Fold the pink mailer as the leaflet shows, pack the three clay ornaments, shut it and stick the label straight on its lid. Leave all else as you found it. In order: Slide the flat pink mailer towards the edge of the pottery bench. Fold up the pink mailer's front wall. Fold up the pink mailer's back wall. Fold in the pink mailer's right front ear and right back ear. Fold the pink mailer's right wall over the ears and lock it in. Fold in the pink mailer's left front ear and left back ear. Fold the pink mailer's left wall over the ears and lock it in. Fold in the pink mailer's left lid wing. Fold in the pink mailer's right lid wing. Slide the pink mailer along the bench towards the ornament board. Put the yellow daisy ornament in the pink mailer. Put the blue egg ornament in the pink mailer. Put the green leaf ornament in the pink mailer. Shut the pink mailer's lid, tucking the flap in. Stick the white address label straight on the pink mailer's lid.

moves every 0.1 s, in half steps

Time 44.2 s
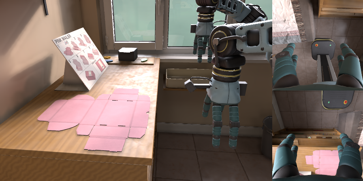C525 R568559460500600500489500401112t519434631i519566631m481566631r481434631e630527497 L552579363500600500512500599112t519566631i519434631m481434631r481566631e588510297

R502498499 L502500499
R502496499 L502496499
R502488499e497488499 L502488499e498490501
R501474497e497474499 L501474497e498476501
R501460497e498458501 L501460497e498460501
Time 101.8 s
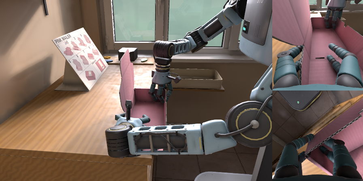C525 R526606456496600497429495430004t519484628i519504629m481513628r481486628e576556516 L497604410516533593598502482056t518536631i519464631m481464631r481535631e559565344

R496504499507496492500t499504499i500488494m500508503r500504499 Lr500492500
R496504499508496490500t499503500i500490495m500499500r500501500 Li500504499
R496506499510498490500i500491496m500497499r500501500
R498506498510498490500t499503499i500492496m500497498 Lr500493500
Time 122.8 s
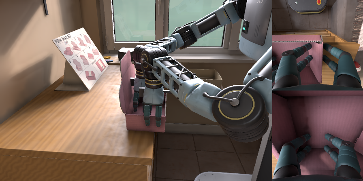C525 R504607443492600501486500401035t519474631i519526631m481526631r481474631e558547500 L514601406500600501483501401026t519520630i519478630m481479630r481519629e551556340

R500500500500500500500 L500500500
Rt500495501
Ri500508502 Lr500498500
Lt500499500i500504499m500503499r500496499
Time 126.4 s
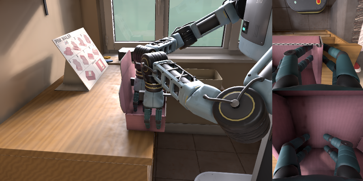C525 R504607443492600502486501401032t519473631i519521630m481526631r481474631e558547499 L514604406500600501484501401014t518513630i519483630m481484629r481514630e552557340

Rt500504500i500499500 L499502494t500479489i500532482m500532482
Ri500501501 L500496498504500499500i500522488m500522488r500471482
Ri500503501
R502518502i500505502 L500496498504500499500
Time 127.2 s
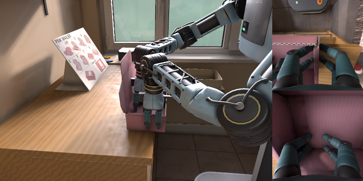C525 R504607443492600502486501401025t519478630i519520630m481526631r481474631e558547500 L514604404500600504484504401003t518509628i519490628m481490628r481509628e553557338

Rt500494502i500511502
Rt500493502i500512502 Lt500484492
Rt499492502i500513502
Rt499492502
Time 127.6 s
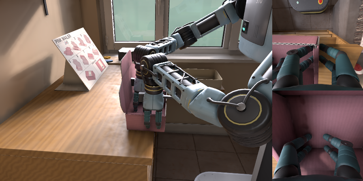C525 R504607443492600502486500401028t519478630i519522630m481526631r481474631e558547500 L514604404500600505484505401003t518509628i519490628m481490628r481509628e554557337

Rt499491502i500513502
Rt500491502
Rt500490502i500513502 Lt500486493i500521488m500522488r500475484
Rt500489502i500512503 L500496502498500498500t500491496i500515493m500516493r500481490
Ri500512503 L500496502496500499500t500493497i500511495m500512495r500485492
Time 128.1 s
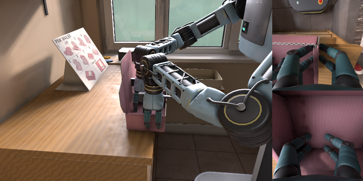C525 R504607443492600501486500401033t519477630i519526630m481526631r481474631e558547500 L514604404500600505484505401004t518509628i519489628m481489628r481509629e554557337

Rt500489503 L500498502492500502500t500495498i500508496m500509496r500488494
Rt500489503 L500498502490500502500t500496499i500506497m500507497r500490495
Rt500488502 L501500504488502503500t500497499i500505498m500505498r500491496
L501502504488502501500t500498499i500504498m500505498r500492496
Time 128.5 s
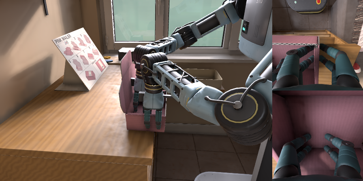C525 R504607442492600501486500401034t519476631i519526631m481526631r481474631e559547500 L514604404500600501484500401006t518510629i519488629m481488629r481509629e553557339

Rt500487502 L501504504486500501500i500503499m500504499r500493497
L501504504486500503500t500498499m500503499r500493497
L501506504488500503500i500502499r500494497
L501506504492500502500t500499499m500502499
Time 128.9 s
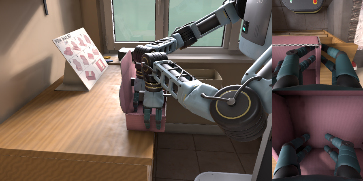C525 R504607443492600501486500401037t518473631i519526631m481526631r481474631e558547500 L514604405498600494484494402006t518510629i519488629m481488629r481510629e551557342

L500506502494500501500
Lt500499500m500502500
L500504502i500501500r500494498
Rt500495501
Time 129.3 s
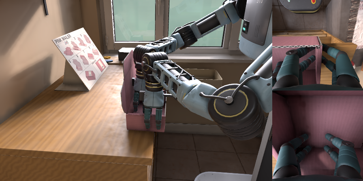C525 R504607443492600501486500401043t518468632i519527632m481526631r481474631e558547500 L514605405498600491484491402007t518511629i519488628m481488629r481510629e551557343

Rt500497501 Lr500495498
Rt500498501i500509501
Rt500499501 L500500502
Rt500500501
Rt500501501i500508501
Rt501502500
Rt501502500i500507501 L500500500
Rt501503500i500506501
Rt501504500
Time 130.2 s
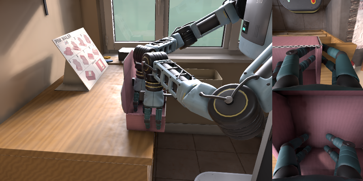C525 R504607443492600501486500401043t519470631i519529631m481526631r481474631e558547500 L514605405498600491484491402008t518511629i519487629m481488629r481510629e551557342

Ri500504501
Rt500505500
Rt500506500i500503502 Lt500499500i500501500m500501500r500497499
Ri500502502 Lt500501500i500501500m500501500r500499500
Rt500507500 Lt500502500i500498500m500498500r500502500
Rt501508500i500501501 Lt500504500i500496500m500496500r500504500
Lt500511501i500488501m500489501r500512501
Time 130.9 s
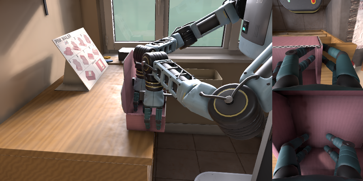C525 R504607443492600501486500401042t518471632i519529632m481526631r481474631e559547500 L514605405498600491484491402013t518514629i519485629m481485630r481513629e551557342

Rt501509499i500500501 Lt500511501m500489501r500514501
Ri500499501 Lt500509501i500492501m500491501r500511501
Rt500509499i500498501 Lt500505501i500495501r500506501
Ri500498501 Lt500503501
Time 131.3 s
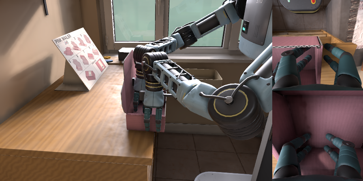C525 R504607443492600501486500401037t519475631i519528632m481526631r481474631e559547500 L514605405498600491484491402034t518525631i519475630m481475631r481525631e551557342

Ri500498501 Li500498501
L500486500m500499500
Ri500497500 L500460502
L498434502e474468495
Rt500504499 L498418500e461448490
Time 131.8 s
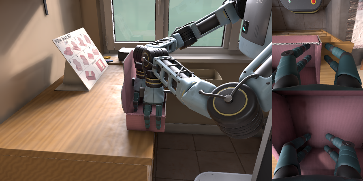C525 R504607443492600501486500401036t519476631i519528631m481526631r481474631e559547500 L514600405498600491484491402036t518526631i519474631m481475631r481526631e549555342

Ri500496500 L497422497502500498500e461442482
L496440489503500497500e472450475
Rt499503500i500496501 L492462483507500496500e485462470
Ri500496501 L489482478510500498500e497472466
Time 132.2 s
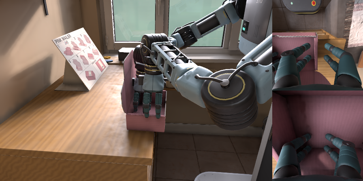C525 R504607443492600500486499401035t519476630i519528631m481526631r481474631e559547500 L513590404498600493483493402036t518526631i519474631m481475631r481526631e545547339

Rt499502501i500495501 L487496476510500498500e505480464
Rt500501501 L485508477510500498500
L486514481510500498500
Rt500501500 L489516488
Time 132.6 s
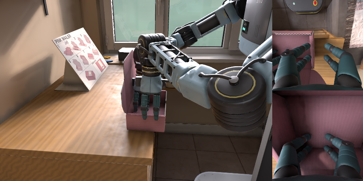C525 R504607443492600500485499401034t519476631i519527631m481526631r481474631e559547500 L511590400499600498483498401036t518526631i519474631m481475631r481526631e546545334

Rt500500501 L495516495
L500516498
Ri500496500 L500516500
L500516500
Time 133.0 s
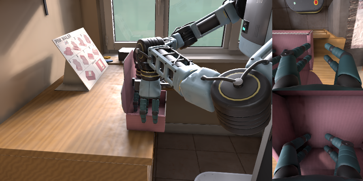C525 R504607443492600501485499401034t519476631i519526632m481526631r481474631e559547500 L511592399500600500483500401036t518526631i519474631m481475631r481526631e547545333

Rt500499500 L500518500
L500522500m500498501
Rt500498500 L500524500
Ri500495500 L500522498
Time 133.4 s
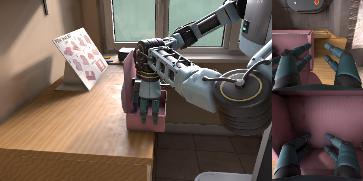C525 R504607443492600500485499401035t519475631i519526631m481526631r481474631e559547500 L511593400499600502483501401035t518526631i519475630m481476630r481526631e547546332

Rt500498501 Li500498501m500497502
Li500498502
Lm500496502
Rt500497501 Li500497502
Lm500495503
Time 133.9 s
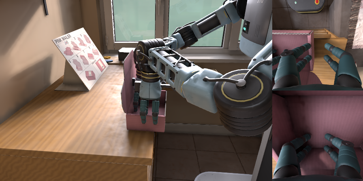C525 R504607443491600500485499401035t518475631i519526631m481526631r481474631e559547500 L511593400499600502483502401035t518526631i519475630m481475630r481526631e547546332

L500510498i500497502
L500494498
Rt500497502i500496499 L496478491i500497502
Rt500497502 L491466479495496497500i500498502m500496502
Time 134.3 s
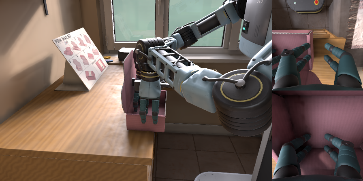C525 R504607442492600501485499401034t519475631i519526631m481526631r481474631e559547500 L511591399500600501484501401038t518526631i519472632m481472633r481526631e547545332

Rt500497502 L482456465502484491500i500500501m500498501
Ri500497500 L473454452512462479500i500502499m500502499
L462456445520444469500m500503498
Rt500495502 L455458444527432462500
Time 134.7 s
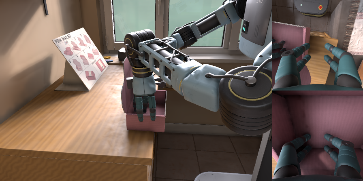C525 R504607443492600501485500401033t519475631i519525631m481526631r481474631e558547499 L507584392509599508503508400036t518526631i519473632m481473632r481526631e547543329

L448462448528426459500
Rt500495502i500498500 L441464455528426459500
Rt500494502i500499501 L437470464528424459500
L433474473528424459500
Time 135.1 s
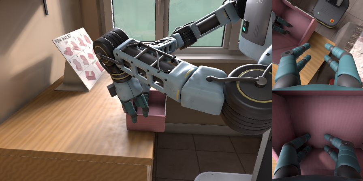C525 R504607442492600502485500401033t519475631i519524631m481526631r481474631e558547499 L498579385523592530545517412036t518526631i519474631m481474631r481526631e548541327

L435482481529424461500
Ri500500501 L434486488529424461500
L437492493529426461500
Ri500501500 L441496500528426459500
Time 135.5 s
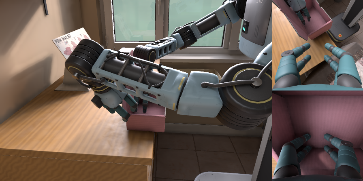C525 R504607442492600501485500401033t519475631i519524631m481526631r481474631e558547499 L488576383525580554579515440036t518526631i519474631m481474631r481526631e546542330

Rt500494501i500502500 L446500505528426459500
L449504509528424459500
L450502513523434466500
Rt500493502i500502501 L449500521515454476500
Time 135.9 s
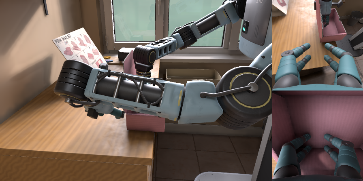C525 R504607442492600502485500401033t519475631i519524630m481526631r481474631e558547499 L480576385517567573597503475036t518526631i519474631m481474631r481526631e546544332

Ri500503501 L455496536510474488500
L467496554
L486496570
Rt499492502i500504502 L508496578e497510517
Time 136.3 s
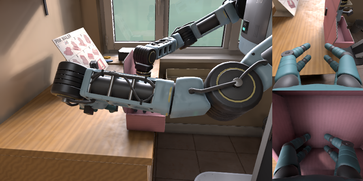C525 R504607443492600502485500401033t519475631i519525630m481526631r481474631e558547499 L475575393514564576598499483036t518526631i519474631m481474631r481526631e542543338

L532498563e516520490
L560500532
Ri500505502 L573502509
Rt500491502 L574502501
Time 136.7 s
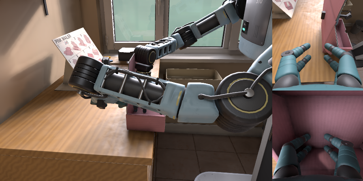C525 R504607442492600501485500401033t518475631i519524631m481526631r481474631e558547500 L483575398513564575599500483035t518525631i519474631m481474631r481526631e547547334

L564504511t500501500
Ri500506501 L552504524
Ri500507501 L540502532t500503500
L532502542
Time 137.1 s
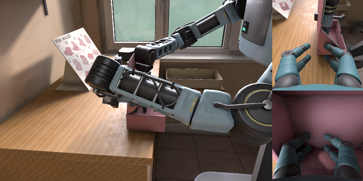C525 R504607442492600501485500401033t519475631i519524631m481526631r481474631e558547500 L490576400513564576599500483034t518523630i519474631m481474631r481526631e552550329

Ri500508502 L524500546t500505501
L518498547
L514498544t501505501
Rt500491502i500509502 L511496543t501504501
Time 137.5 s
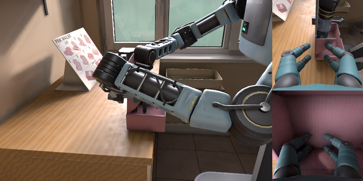C525 R504607442492600501485500401033t519475631i519524631m481526631r481474631e558547500 L493576407513564576599500483038t518527631i519474631m481474631r481526631e553551330

L508498535
Rt500490502i500510502 L503498526
Lt500499500
hold
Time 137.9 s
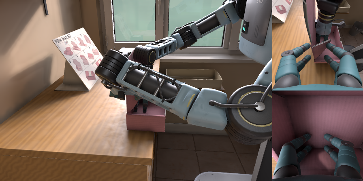C525 R504607442492600501485500401033t519475631i519524631m481526631r481474631e558547500 L494575410513564576599500483039t519529632i519474631m481474631r481526631e552552332

Ri500511502 L501500504
Lt500498500
Ri500512502
L501500504t500499500i500512500m500512500r500489500
Rt499489502i500512502 L503500505
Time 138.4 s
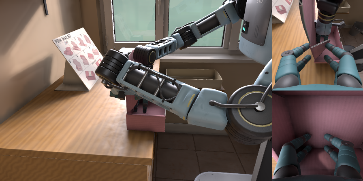C525 R504607442492600501485500401034t519475631i519525631m481526631r481474631e558547500 L494575410513564576599500483036t519527631i519475631m481475631r481524631e552552332

Ri500512502 L504500507i500513500m500512500r500488500
Ri500512502 L503500512t500496499i500502499m500501499r500500499
Ri500512502 L501500514t500491498i500504497m500503498r500498498
L498500519t500488497i500507496m500507496r500494496
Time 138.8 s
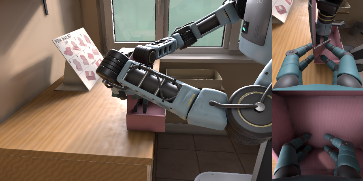C525 R504607442492600501485500401035t518474631i519525631m481526631r481474631e558547500 L494575411513564576599500483028t519526631i519482631m481483631r481516630e552552332

Rt500489502i500512502 L494500520i500510495m500509496r500492496
Ri500513502 L492500518t500491498i500511496m500511496r500491497
L493500514i500508498m500510497
L496500511t500494499
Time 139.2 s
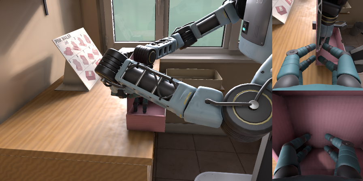C525 R504607442492600501485500401035t518474631i519526631m481526631r481474631e558547500 L493575413513564576599500483012t519518630i519490628m481489628r481507627e551552334

Lt500494499m500507499r500497500
Rt500488502 L499500506i500504500
Lr500496499
Lr500495498
